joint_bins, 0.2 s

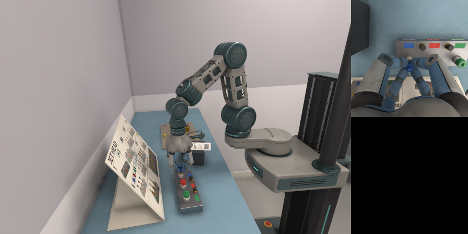R joints 7 -26 4 130 0 46 -31, 496 73 80, 0 0 -100, 64 77 0, 16, tips 0 -17 157, 17 0 157, 0 17 157, -18 0 157. Torso joints 594. Base. Camera 521 764 568, -2 -94 -35, -100 5 -6

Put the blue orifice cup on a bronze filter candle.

128 128 129 130 128 125 128 2 128 128 128 128 128 128 128 128 128 128 128 128 128 128 128 128
